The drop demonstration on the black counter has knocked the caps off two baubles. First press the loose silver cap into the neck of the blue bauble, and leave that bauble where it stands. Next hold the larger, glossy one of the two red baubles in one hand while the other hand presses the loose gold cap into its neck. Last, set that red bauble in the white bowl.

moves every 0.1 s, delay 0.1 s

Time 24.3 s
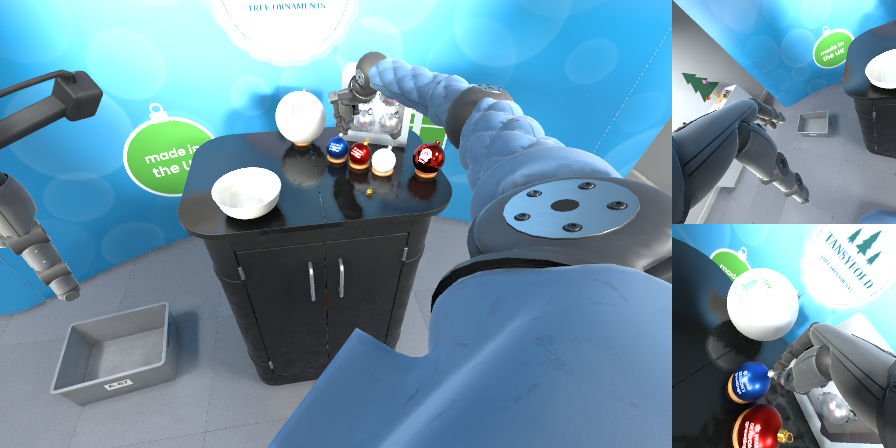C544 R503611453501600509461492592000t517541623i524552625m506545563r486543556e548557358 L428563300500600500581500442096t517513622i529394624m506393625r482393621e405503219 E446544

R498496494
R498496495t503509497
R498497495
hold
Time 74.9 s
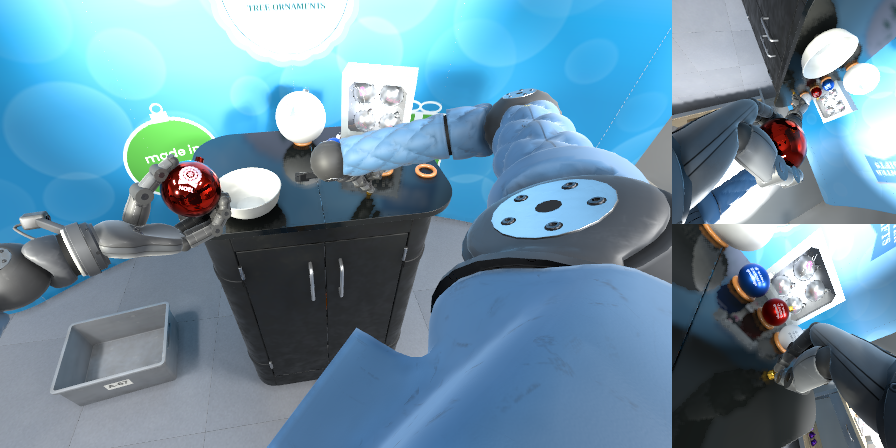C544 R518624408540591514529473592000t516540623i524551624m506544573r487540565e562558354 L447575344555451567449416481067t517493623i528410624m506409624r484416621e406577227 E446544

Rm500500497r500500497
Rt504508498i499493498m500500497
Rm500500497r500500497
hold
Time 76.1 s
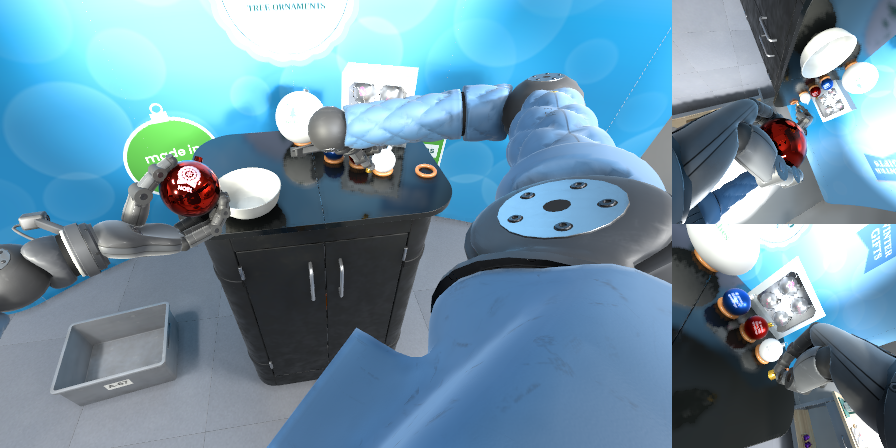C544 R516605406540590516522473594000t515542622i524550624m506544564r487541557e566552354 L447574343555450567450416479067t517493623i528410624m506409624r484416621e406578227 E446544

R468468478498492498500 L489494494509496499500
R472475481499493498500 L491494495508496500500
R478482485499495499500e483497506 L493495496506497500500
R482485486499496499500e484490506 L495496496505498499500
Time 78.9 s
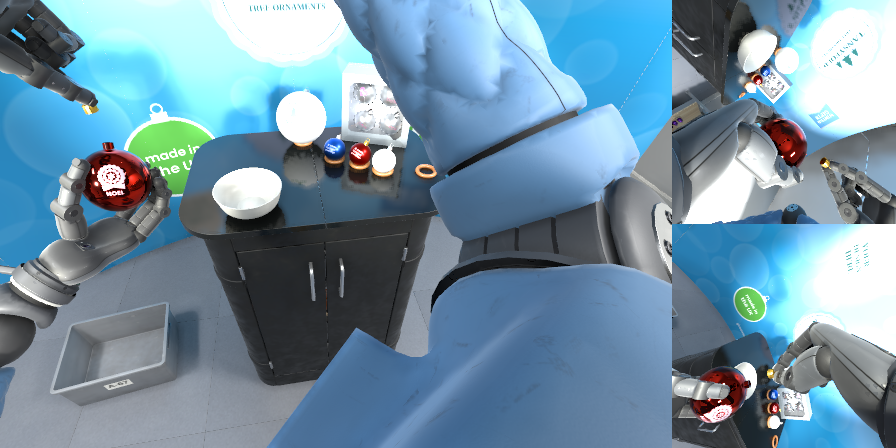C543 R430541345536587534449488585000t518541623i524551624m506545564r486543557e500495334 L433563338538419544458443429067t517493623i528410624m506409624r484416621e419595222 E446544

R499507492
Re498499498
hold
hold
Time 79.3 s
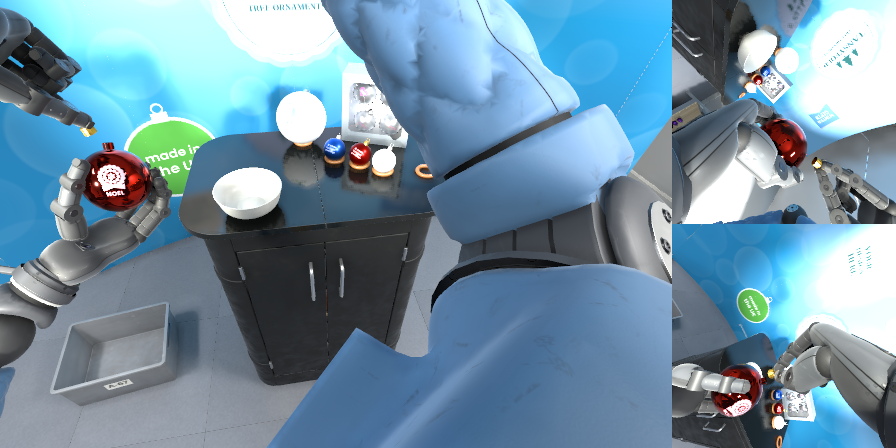C543 R429545341536587534448488585000t518542623i524552625m506545564r486543557e498495333 L433563338538419544458443430067t517493623i528410624m506409624r484416621e419595222 E446544

Rt502508497
hold
hold
R501499499
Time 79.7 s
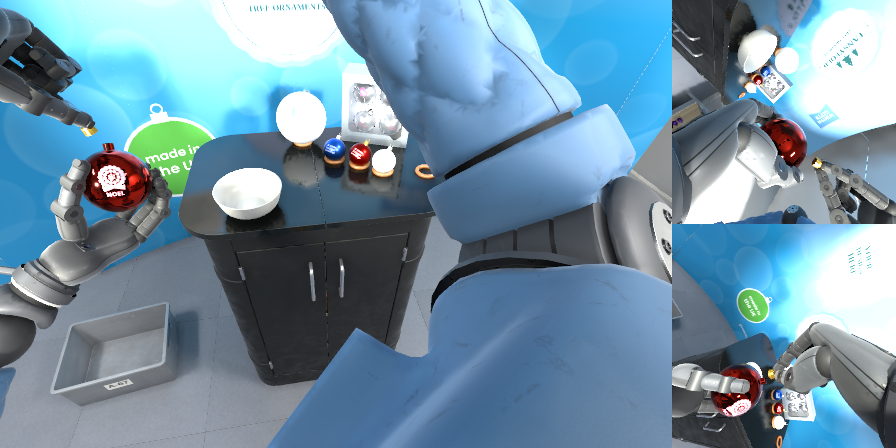C543 R429545341535587534448488585000t517542622i524552625m506545564r486543557e498495333 L433564338538419544458443430067t517493623i528410624m506409624r484416621e419596222 E446544

Lm499514498
Lm499514498
Lm499514498
Lm499514498
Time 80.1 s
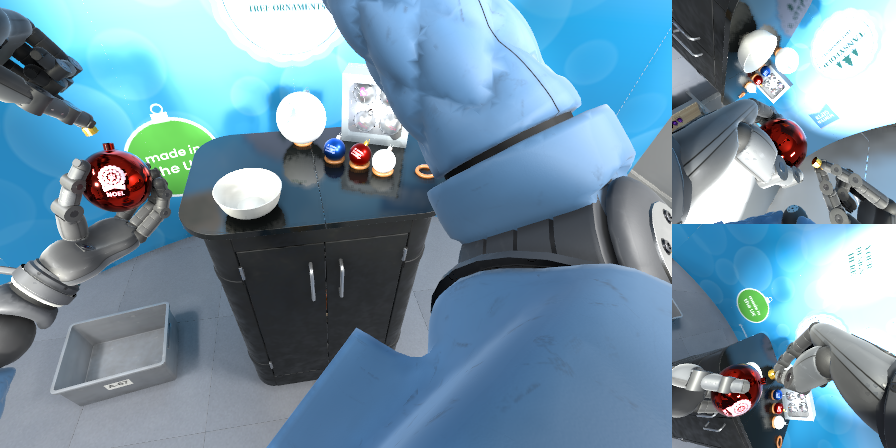C543 R429545342535587534448488585000t517542622i524551625m506545564r486543557e498495333 L433564338538419544458443430067t517493623i528410624m506409624r484416621e419596222 E446544

R501499499499500500500 Lm499514498
R503502498498500500500 Lm499514498
R504505498497500500500 Lm499514498
R504506499497500500500 Lm499514498
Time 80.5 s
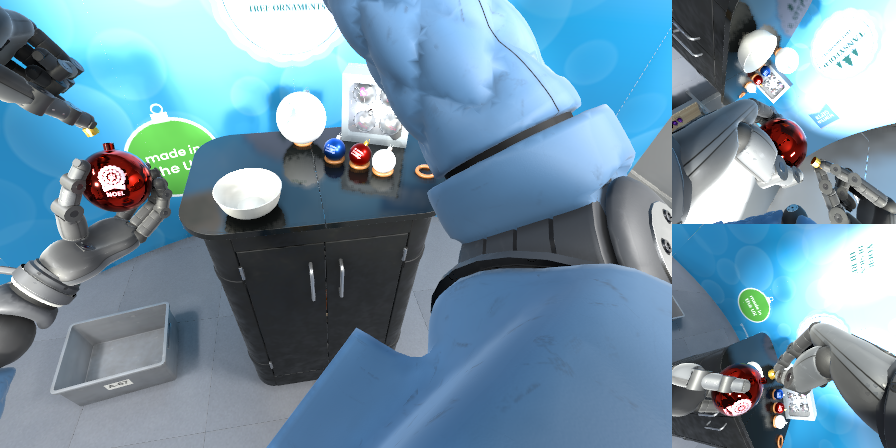C543 R429546342535588533448489585000t517542622i524551625m506545564r486543557e498496333 L433564338538419544458443430067t517493623i528410624m506409624r484416621e419596222 E446544

R504505500 Lm499514498
R504503501 Lm499514498
R503501501 Lm499514498
R502500500 Lm499514498
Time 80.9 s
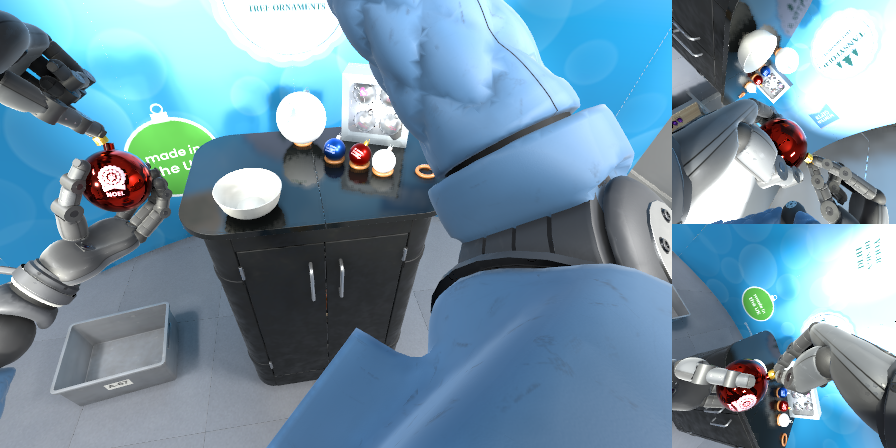C543 R431549342535588530448491585000t517542622i524551625m506545564r486543557e499497335 L433564338538419544458443430067t517493623i528410624m506409624r484416621e419596222 E446544

Lm499514498
Li498526499m499514499
Li498526499m499514499
Li498526498m499514498
R501500499 Lm499515498
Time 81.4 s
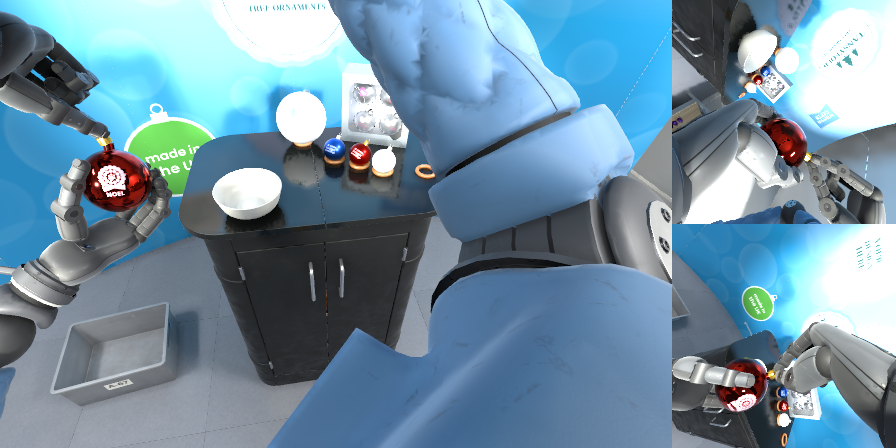C543 R431549342535588530448492585000t516542622i524551625m506545564r486543557e500497336 L433564338538419544458443430067t517493623i528409625m506409624r484416621e419596222 E446544

R502500500499500501500t504507498i499491496 Li498526498m499515498
R503500502494502504500 Lm499514498
R504499503488503507500 Lm499514498
R504499503486504508500 Lm499514498
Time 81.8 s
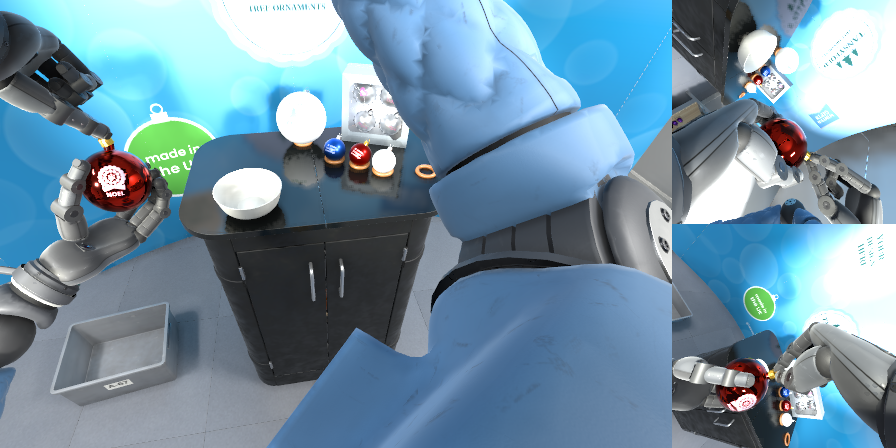C543 R432549343534590527449494586000t517541623i524551624m506545564r486543557e501498337 L433564338538419544458443430067t517493623i528410624m506409624r484416621e419596222 E446544

R503499503486504508500 Li498526499m499514499
R502499502487503508500 Li498526499m499514499
R503500501489503507500e512506510 Li498526498m499514498
R502501500492502504500 Li498526498m499515498
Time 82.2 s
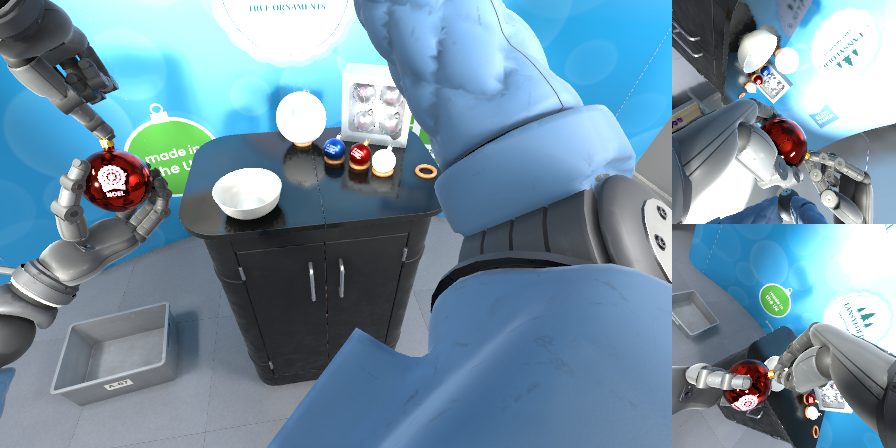C544 R428551341523597505453506588000t517541623i524551624m506545564r486543557e504503342 L428565336538419544459442429067t517493623i528409625m506409624r484416621e416597219 E446544

R501500499495501502500 Li498526498m499515498
R501500498498501501500 Lm499514498
Lm499514498
Lm499514498
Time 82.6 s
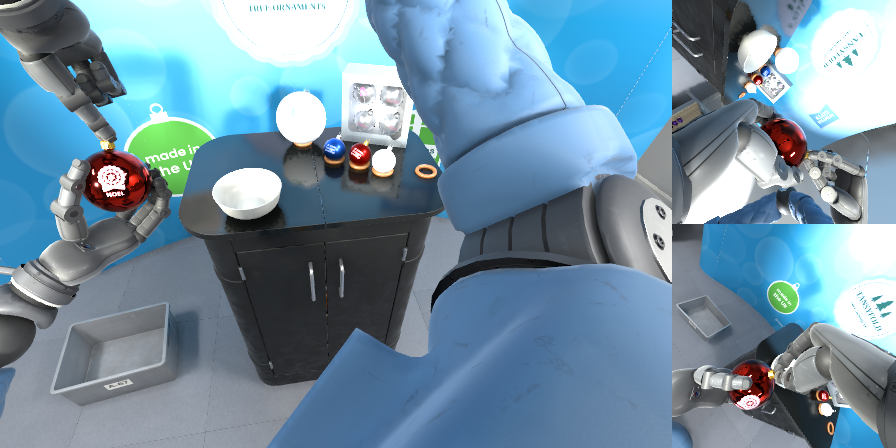C544 R428552341518598496455512589000t517541623i524551624m506545564r486543557e506504344 L428565336538419544459442429067t517493623i528410624m506409624r484416621e416597219 E446544

Li498526499m499514499
Li498526499m499514499
Li498526498m499514498
Li498526498m499515498
Li498526498m499515498
Li498526498m499514498
Li498526498m499514498
Li498526499m499514499
Li498526499m499514499
R500501497 Li498526499m499514499
R500503496 Li498526498m499515498
R501505495 Li498526498m499515498
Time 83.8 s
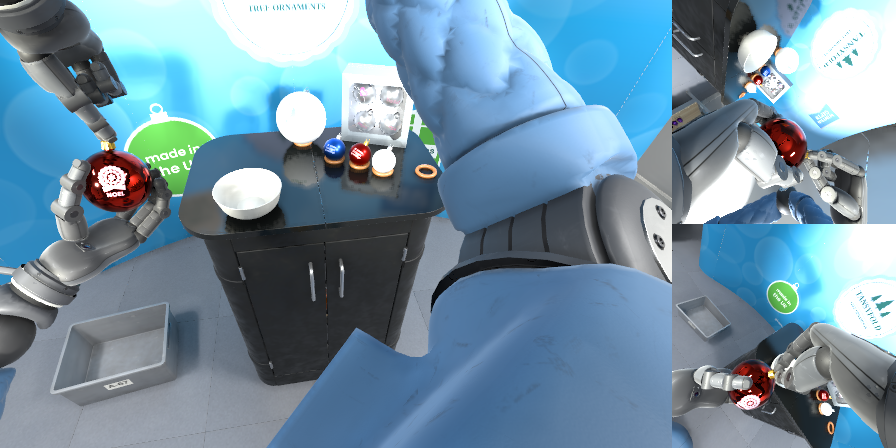C543 R433551344518598496456512589000t517542623i524551624m506545564r486543557e511503346 L433564338538419544458443430067t517493623i528409625m506409624r484416621e419596222 E446544

R501507494 Li498526498m499515498
R501509493 Li498526499m499514499
R501510493 Li498526499m499514499
R501510493 Lt507462493i498526499m499515499
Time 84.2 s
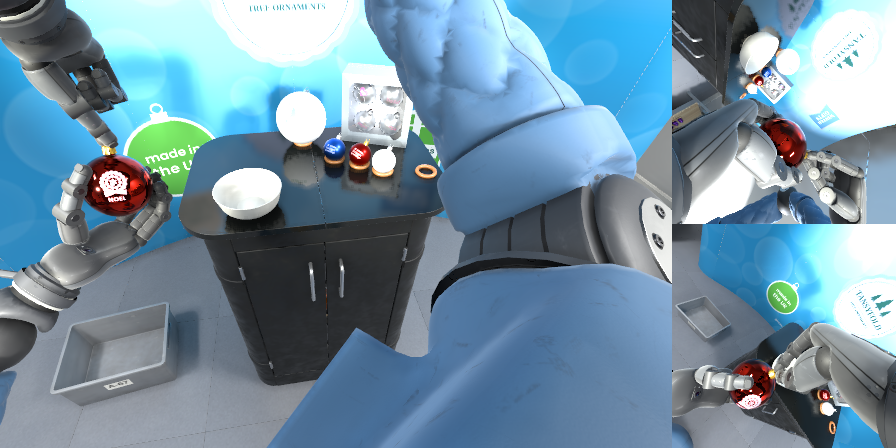C543 R432553343518598497456511589000t516543622i524552624m506545564r486543557e511503346 L432565338538419544458442430067t516493623i528410624m506409624r484416621e419596222 E446544

Li498526498m499515498
R501507495 Li498526498m499515498
Li498526498m499515498
Li498526499m499515499
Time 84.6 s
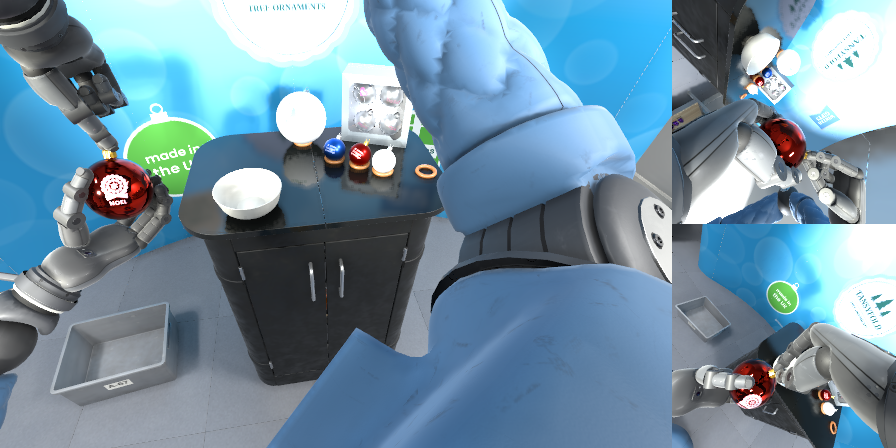C543 R432553343517598497456511589000t516543622i524552625m506545564r486543557e510503346 L432566338538419545458442430067t516492623i528410624m506409624r484416621e420596221 E446544

R502508494 Li498526499m498515499
R502512493 Lt507462493i498526499m498515499
R502512493t502506498 Lt504461493i498524499m500514499
Lt500466490i498523496m500518497r501509499
Lt497473491i499514496m500519497r501514499
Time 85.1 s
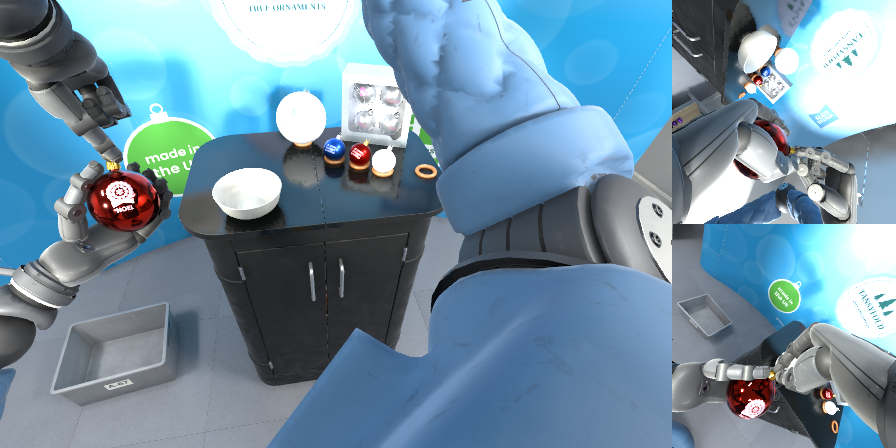C543 R433557341519598496456512589000t515542622i524551624m506545564r486543557e510504347 L432564338538419544458443429032t522472621i526429624m506419624r484412621e419596222 E446544

R500499498 Lt496475491m500517497r501515499
R499498498t507507498 Li499508497m500511498
R498500497 Lr501513500
R498503496t505507498 Li500503499m500510497
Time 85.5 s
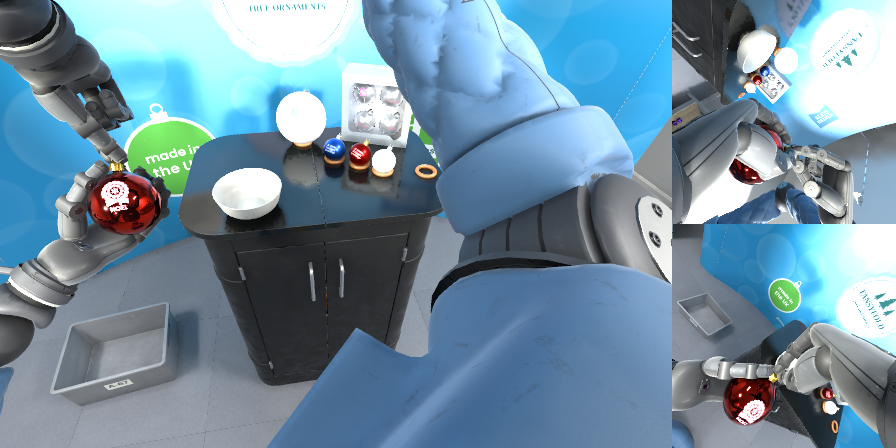C543 R433557341519598496456512589000t513542622i524549624m506545564r486543557e510505347 L432563338538418544459443429016t521467620i525443620m506427624r484416620e419595222 E446544

R498503496 Lt496477491r501514499
Li500500501m500510497
hold
R499500497 Lt496476491r501512500
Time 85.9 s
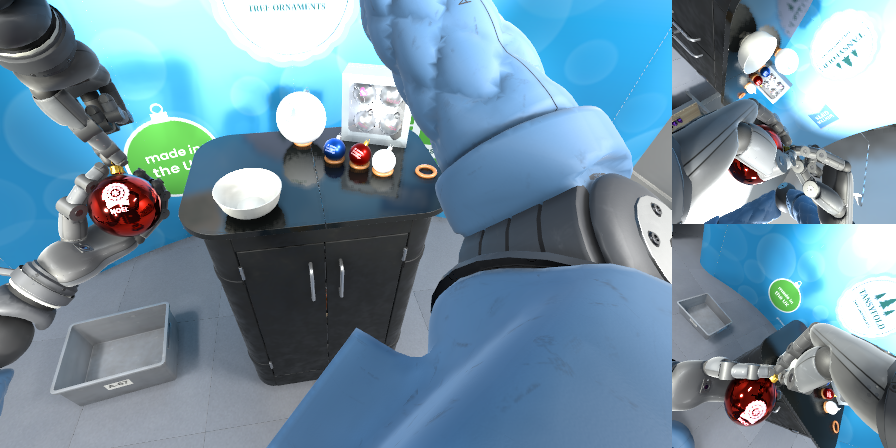C543 R433558341519598496456512589000t512543622i524549623m506545564r486543557e510505347 L432564338538419544459442429015t520468621i524445620m506428624r484416620e419596222 E446544

Lt495476491i500502499
R499502496
R499505495 Lr501511500
R499506495 Lr501509500
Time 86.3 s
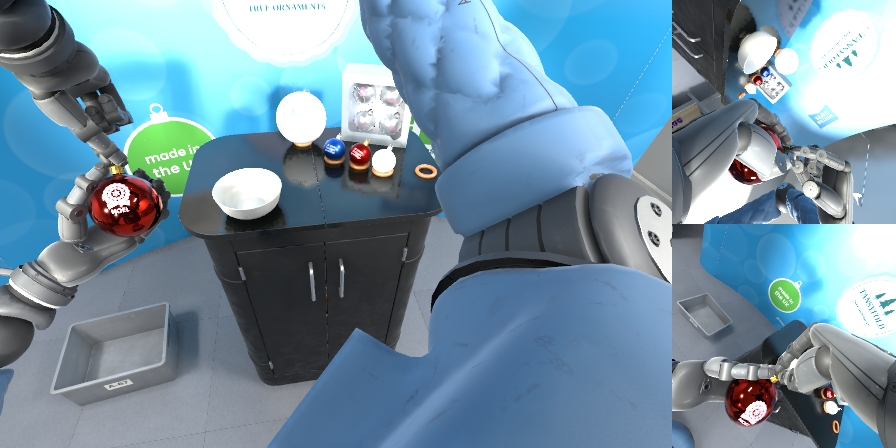C543 R433558341519598496456512589000t511543622i524548623m506545564r486543557e509505347 L432564338538419544459442429015t519468621i524445620m506428624r484416620e419596222 E446544

Lt496476491
Li500500501
Lr502511500
Lt496477491
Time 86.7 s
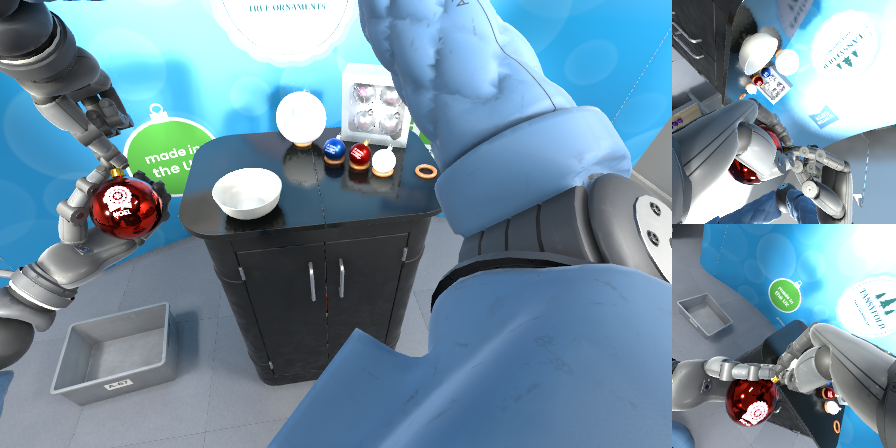C543 R433559340519598496456512589000t511544621i524548623m506545564r486543557e509506347 L432565338538419544459442430015t518468621i524445620m506428624r484415620e419596222 E446544

R499504495 Li500501499
R499507494t508505499 Lt496477492r502510500
R500508493
R500506494 Li500501500m500508498r502509501
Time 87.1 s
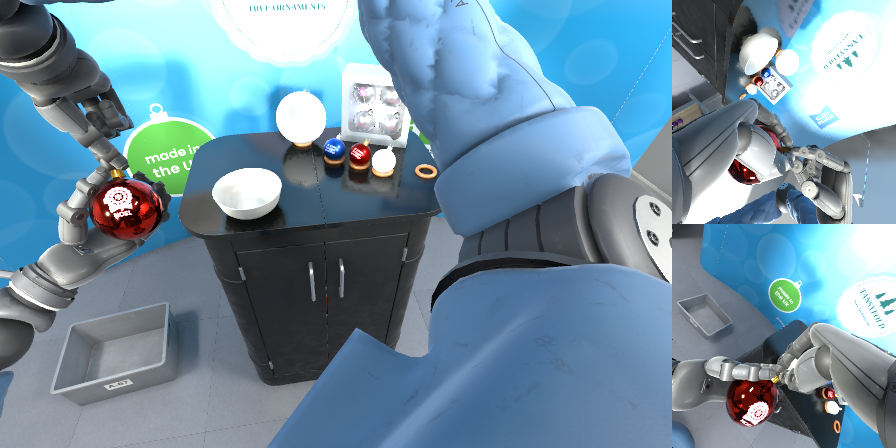C543 R433560340519598496456511589000t510545621i524548623m506545564r486543557e509506347 L432565338538419544459442430015t516468621i524446620m506428624r484415620e419596222 E446544

Lr502509501
Lr502510501
Lr502511500
R499507495 Lr502511500
R500510493 Lr502511500
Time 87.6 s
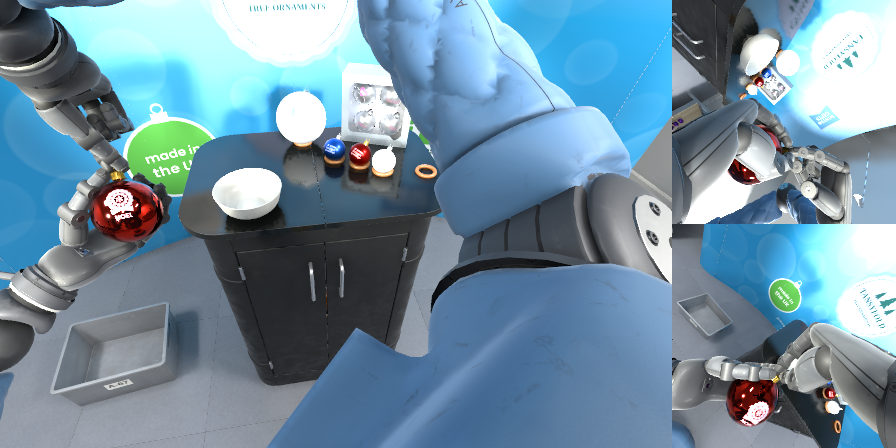C543 R433560340518598497456511589000t511545621i524548623m506545564r486543557e509506347 L432565338538419545459442430015t515469621i524447620m506429624r484414620e419596221 E446544

R500510493t507503499i500495498 Lt505472489m500509498r500506501
Rt507500500i500498499m500500501r500499501
hold
Rt507502500m500499503r500499502 Lt503479492i499511496m500507499r500506500
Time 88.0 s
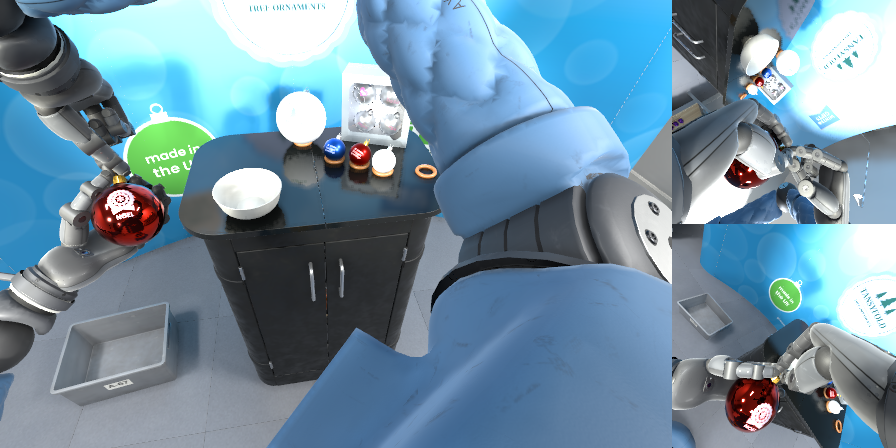C543 R433562339519598497457511589000t510544621i523547622m506545564r486543557e509507347 L431565338538419544459442430004t517460619i524444621m506435622r484418620e419596221 E446544

Ri500498500 Lt504478490i499511496m500507498r500505500
R498505492t507505499i500496499m500500501e496500498 Lm500507498r500505500
R498508491t506507498i499495498e495501498 Lt503480491i499510497r500504500
R498509490t506508498i499494497m500501498r500501499e494502498 Lt503485494i499508498m500504499r500504500
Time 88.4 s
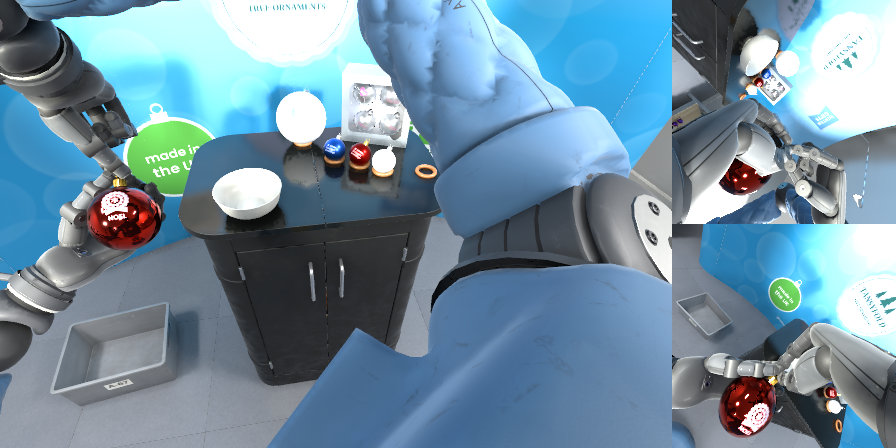C543 R433562339518598497457511590000t512541622i524548624m506544567r487542559e509506347 L431566337538419545459442430001t517458619i525442621m506438622r485423620e419596221 E446544

Lt502489497i500505499m500503500
Rm500500498r500501498 Lt502494499i500503500m500502501
Lt501498500i500500501m500501500
Lt501503501i500498501m500499500
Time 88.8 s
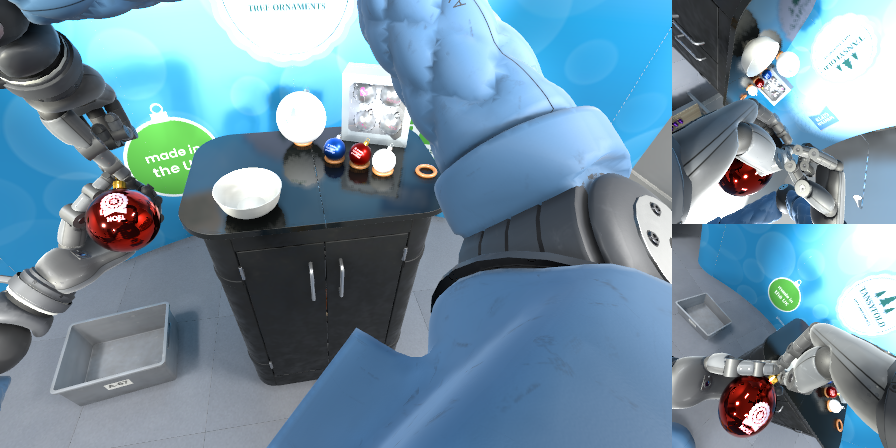C543 R433563339518598497457511590000t512543622i524549623m506545565r486543558e509506347 L431566337538419545459442430004t517459620i525441622m506438623r485426620e419596221 E446544

R498508490 Lt500504502i500497501m500499500
R498511489
R498510490 Lt501500501
Lt501497500i500501500
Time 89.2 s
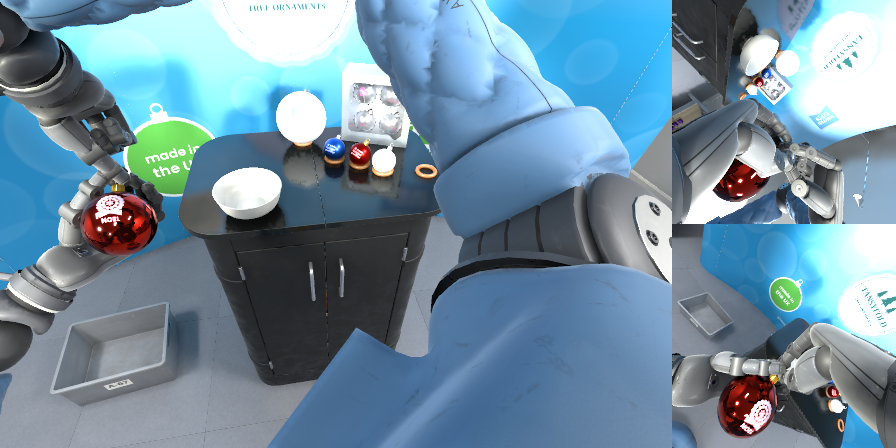C544 R428566335518598497456511589000t512544621i524549624m506545564r486543557e503508345 L427567335538419545460442429012t517465622i525438624m506435623r485427620e416597219 E446544

Lt500496500m500502500
Lt499507502i500502501m500498501r500504501
Lt499508502i500502501
Li500503501r500504500
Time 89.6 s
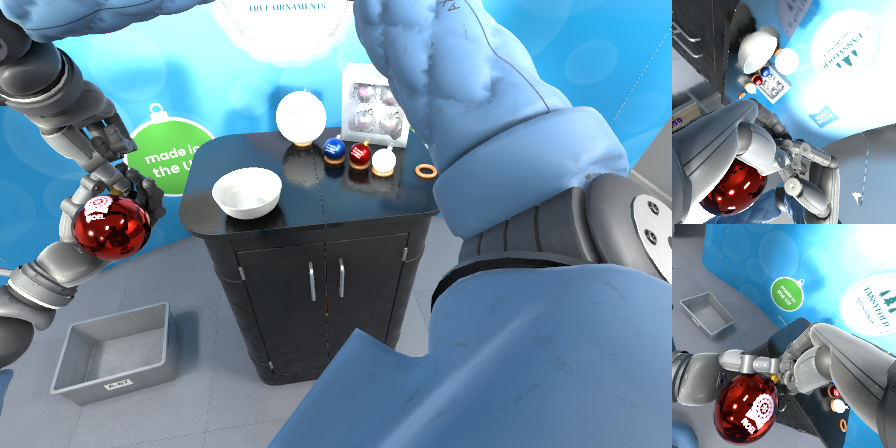C544 R428567334518598496455512589000t512544621i524549623m506545564r486543557e503508345 L427565335537419544459443429009t518463622i525439624m506436624r485428621e416597219 E446544

Li500505500r500506500
R501499499500500500500 L501498498i499506500r501506500
Li499506500
Lt500494498i500505498m500503499r501507500
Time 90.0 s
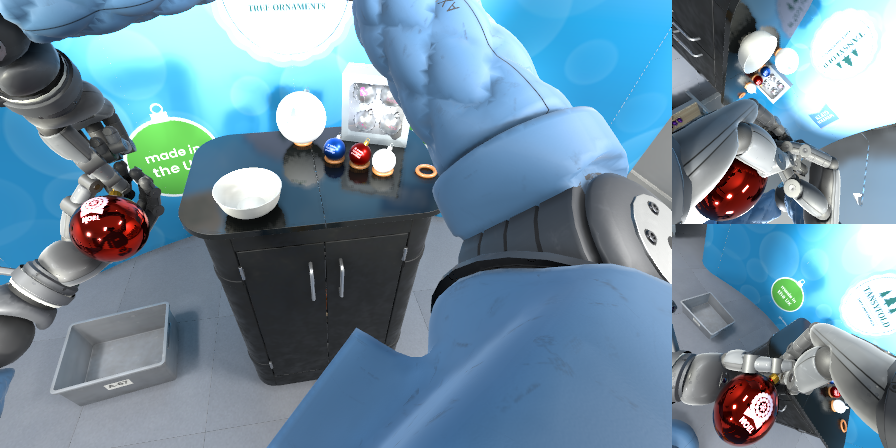C543 R432566336518598496456512589000t512544622i524548623m506545564r486543557e507507347 L432564338538419544458443429013t518468623i524444625m506434625r486435621e419596222 E446544

R500499499 Lt501480493i499512494m500507498r501509500
Lt503468485i499518490m500510496
L500499499t503469485i499518490m500509496
Li499517491m500506497r500502500
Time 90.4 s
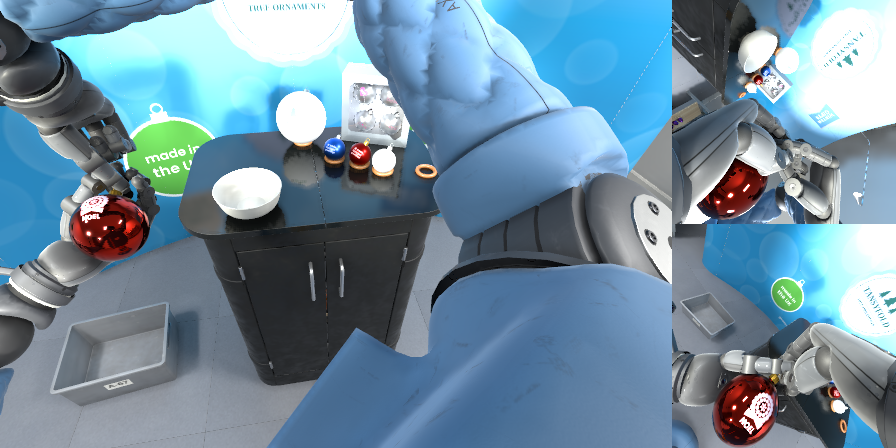C544 R428567334518598496455512589000t512543622i524549623m506545563r486543557e503508345 L428565335538419544459443429000t519461621i524449623m506440623r487444621e416597219 E446544

Lt503475487i499518491m500504499r500502500
Lt502477489i499517492m500503500
Lt501484493i499514494m500501501r500502500
Lt501488495i499511496m500500501r500502500
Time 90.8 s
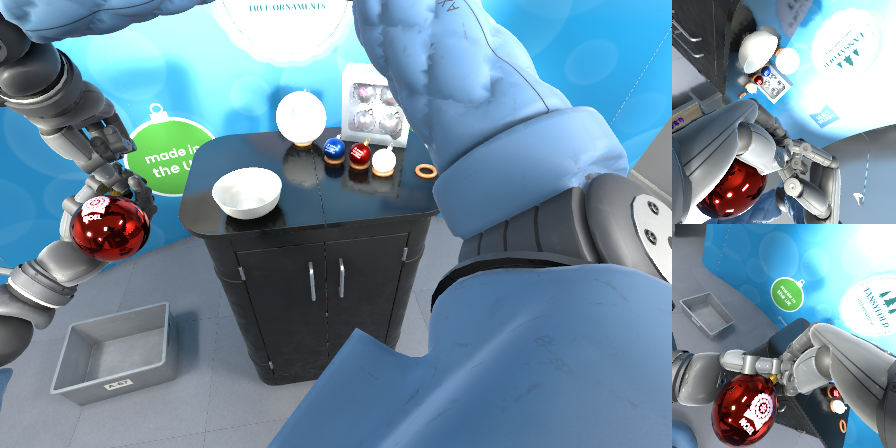C544 R428567334518598496455512589000t513543622i524550624m506545564r486543557e503508345 L428565335538419544459442429000t518458620i524449623m506444622r487446621e416597219 E446544

Lt503476487i499518491m500504498
Lt503475485m500505497
Lt503474485i499519490m500505497r500501500
Lt503476486m500504498
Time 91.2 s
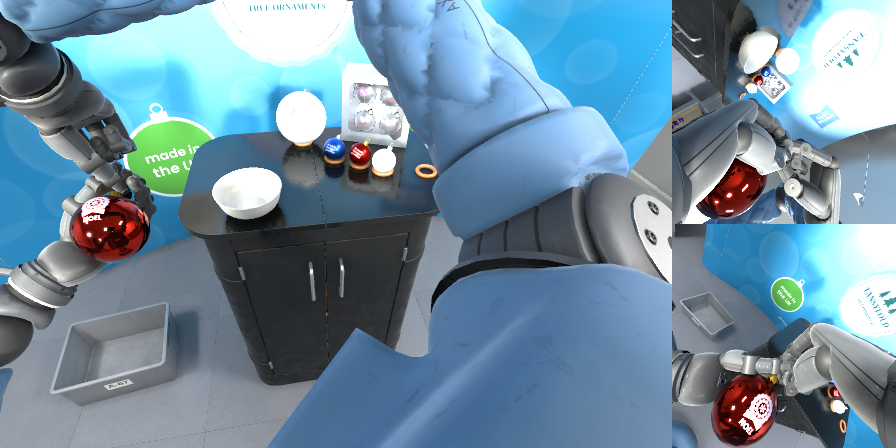C544 R428567334518598496455512589000t513542622i524550624m506545564r486543557e503508345 L428565335538419544459442429000t517458620i524449623m506446621r487448621e416597219 E446544

Lt503475486i499518491m500503499
Lt502481489i499514493m500501500
Lt501488494i499510496m500499501
Lt501489494i499509496
Lt503477486i499515492m500503498
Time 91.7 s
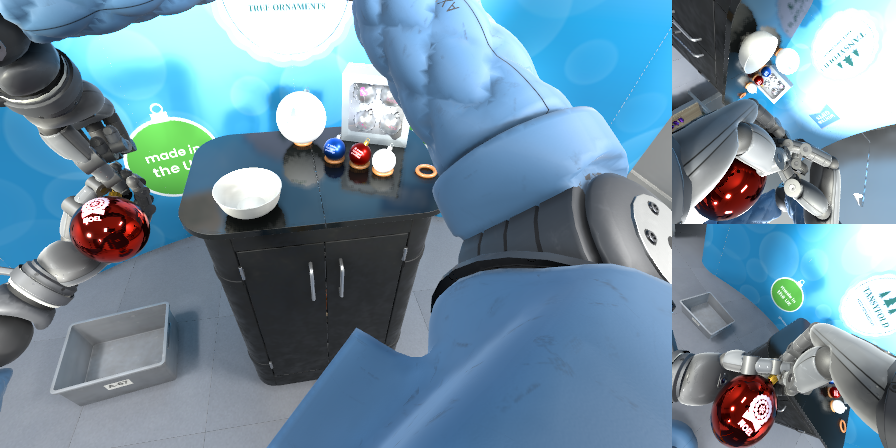C544 R428567334518598496455512589000t513542622i524550624m506545564r486543557e503508345 L428565335538419544459442429000t517459620i524449623m506445622r487449621e416597219 E446544

Lt498512503i501492503m500497503
Lt498512503i501492503m500495503
Lt500497498i500500499m500499501
Lt502480490i499513493m500506497
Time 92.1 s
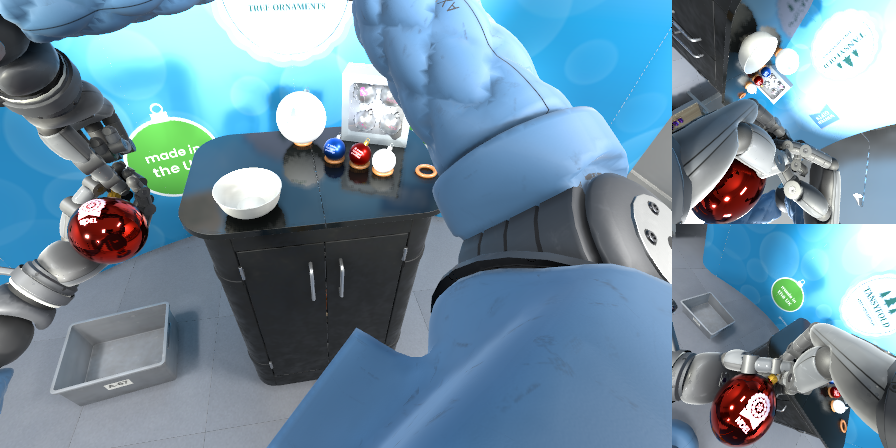C544 R428567334518598496455512589000t513542622i524550624m506545564r486543557e503508345 L428566336538419545459442429005t516464621i524444626m506442624r487449621e416597219 E446544

R501499499 Lt504471485i498519490m500509495
Lt503474487
Lt503478489m500503498
Li499516492
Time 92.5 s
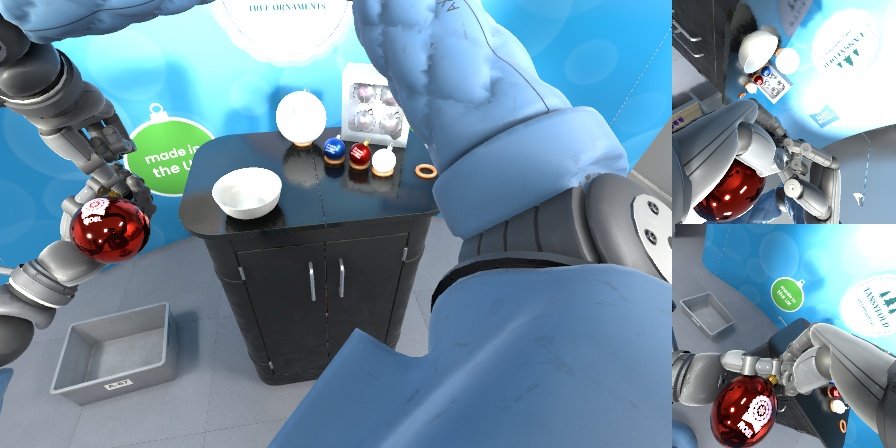C544 R428567334518598496455512589000t514542622i524551624m506545563r486543557e503508345 L428565335538419544459442429000t517456618i524448623m506448621r487449621e416597219 E446544

Lt502483491i499512494m500501500
Lt501490495i499508497m500499501
Lt501493497i499506498m500498501
Lt503482489i499513494m500503498
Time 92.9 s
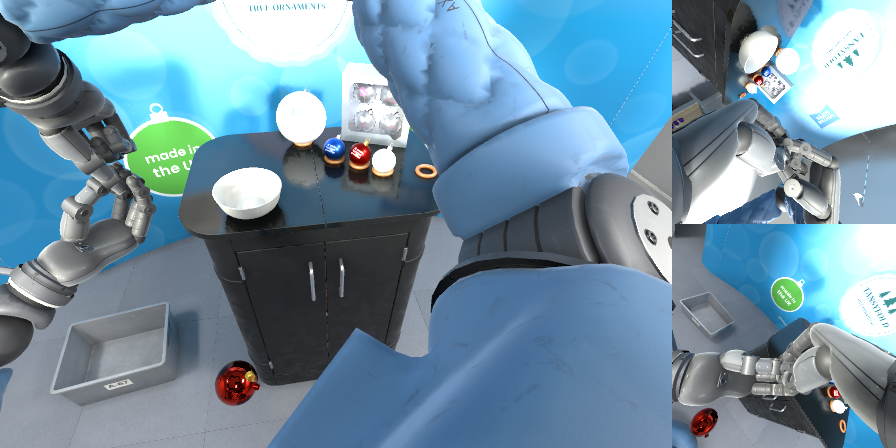C543 R433566337518598496456512589000t514542622i524551624m506545564r486543557e507507347 L432564338538419544458442430000t517457618i524448623m506447622r487449621e419595222 E446544

Rm500500499 Lt503479487i499514493m500505498
Lm500504498
Lt503481488i499513493
Lt502484491i499510495m500502499
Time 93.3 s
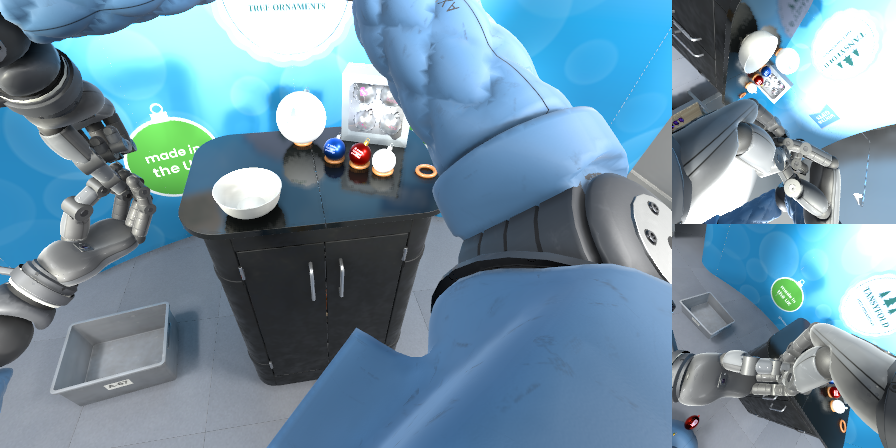C543 R432566337518598496456512589000t514542623i524551624m506545563r486543557e507507347 L432564338538419544458442430000t517456617i524448623m506448621r487449621e419595222 E446544

Lt501491495i500506498m500499500
Lt500498498i500502500m500497501
Lt500495497i500503500m500499501
Lt502482489i499510495m500503498
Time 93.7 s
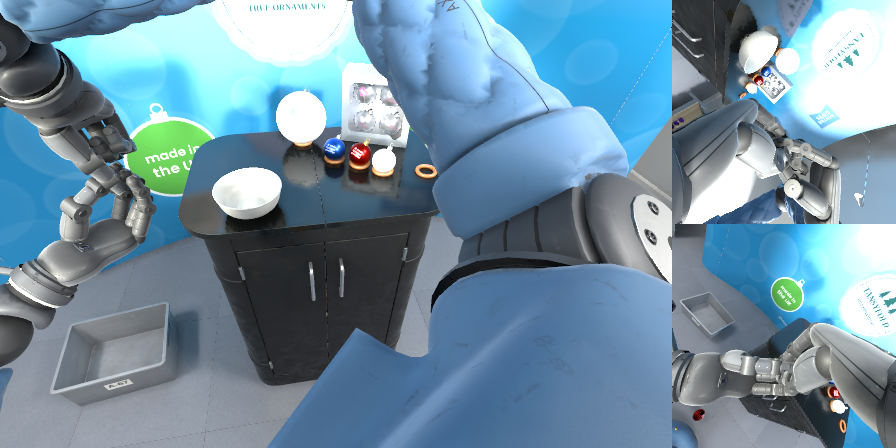C544 R428567334518598496455512589000t515542623i524551624m506545563r486543557e503508345 L428565336538419545459442429000t517458618i524449623m506446622r487449621e416597219 E446544

Lt503479487i499510494m500505497
Li499510495m500504498
Lt502481489i499510495
Lt502483489
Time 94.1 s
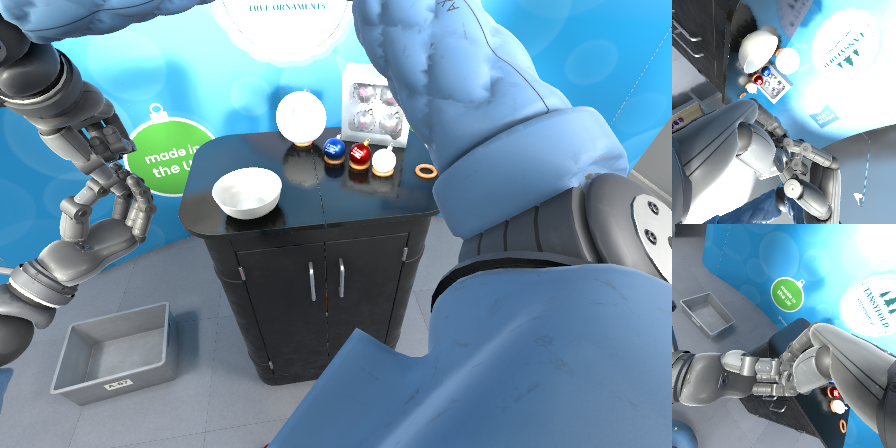C544 R428567334518598497455512589000t515541623i524551624m506545563r486543557e503508345 L428565336538419544459442430000t517456616i524449622m506448621r487449621e416597219 E446544

Li499510496
Li499509496
hold
hold
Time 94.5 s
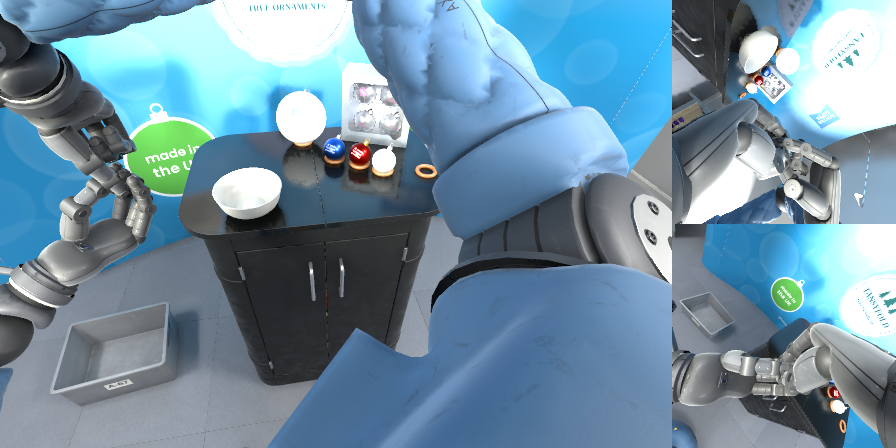C543 R432566336518598496456512589000t515541623i524551624m506545563r486543557e507507347 L432564338538419544458442430000t516457616i524449622m506449621r487449621e419595222 E446544

Lt502483489
Li499508496
hold
hold
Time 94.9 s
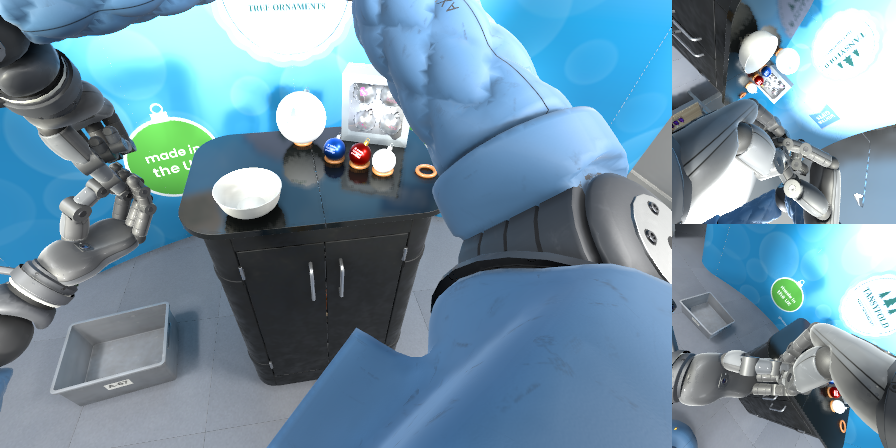C543 R432566336518598496456511589000t515541623i524551624m506545563r486543557e507507346 L432564338538419544458442430000t516457616i524449622m506449621r487449621e419595222 E446544

hold
hold
hold
hold
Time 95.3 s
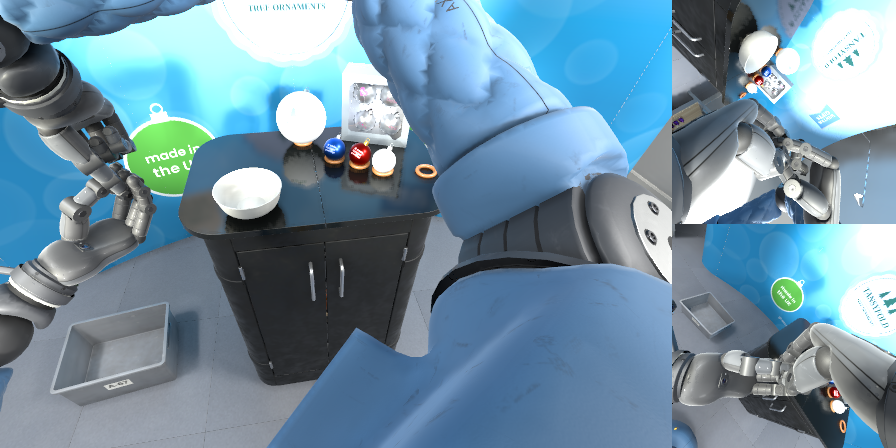C544 R428567334519598497455511589000t515541623i524551624m506545563r486543557e503508345 L428565336538419545459442430000t516457615i524449622m506449621r487449621e416597219 E446544

hold
hold
hold
hold
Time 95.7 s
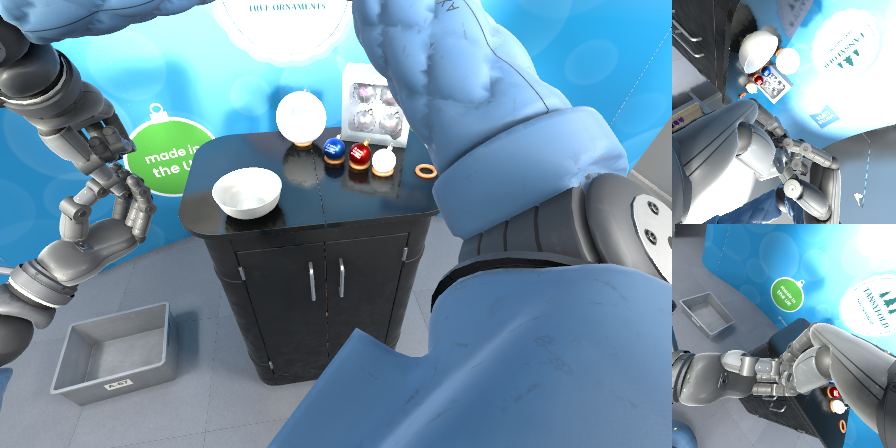C543 R432566336518598496456511589000t515541623i524551624m506545563r486543557e507507346 L432564338538419544458442430000t516457615i524449622m506449621r487449621e419595222 E446544

Li499508497
hold
hold
hold
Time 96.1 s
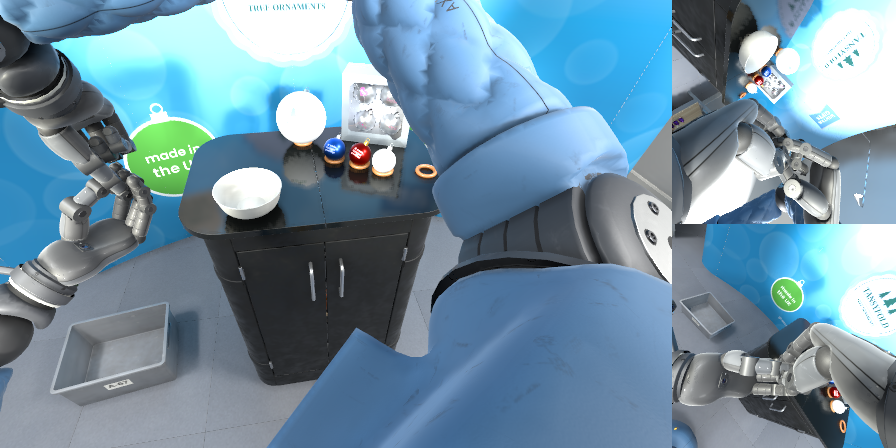C543 R432566336518598497456511589000t515541623i524551624m506545563r486543557e507507346 L432564338538419544458442430000t516457615i524449622m506449621r487449621e419595222 E446544

hold
hold
hold
hold
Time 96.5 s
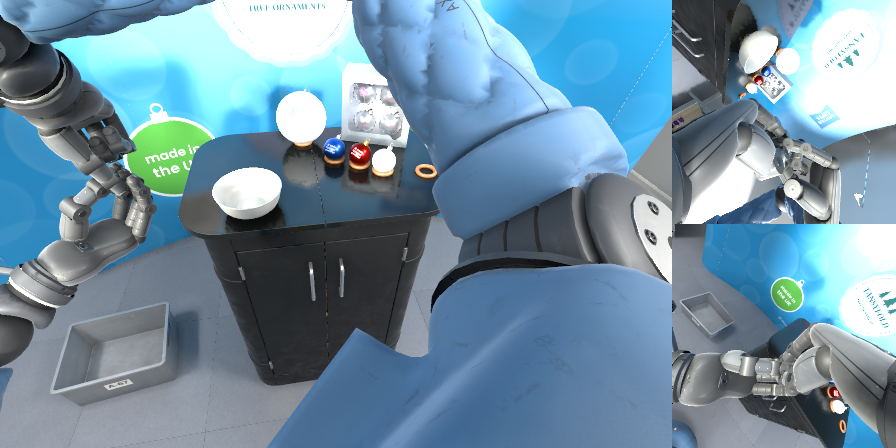C543 R432566336518598496456511589000t515541623i524551624m506545563r486543557e507507346 L432564338538419544458442430000t516457615i524449622m506449621r487449621e419595222 E446544

hold
hold
hold
hold
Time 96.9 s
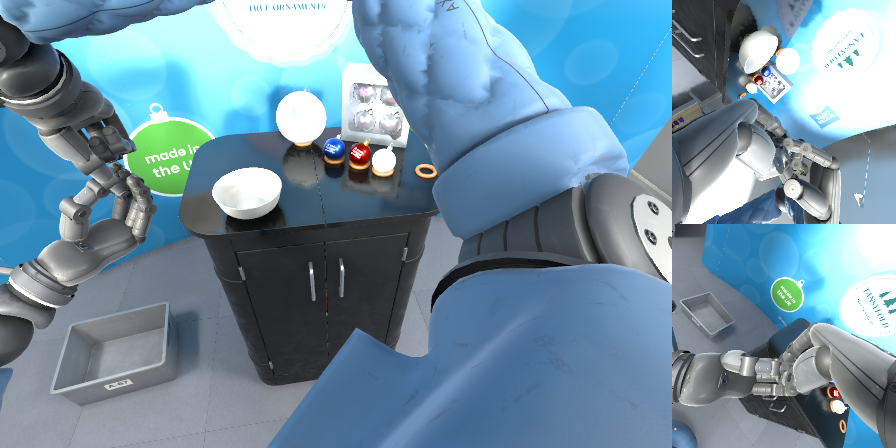C543 R432566336518598496456511589000t515541623i524551624m506545563r486543557e507507346 L432564338538419544458442430000t516457615i524449622m506449621r487449621e419595222 E446544

hold
hold
Lt502483489
hold
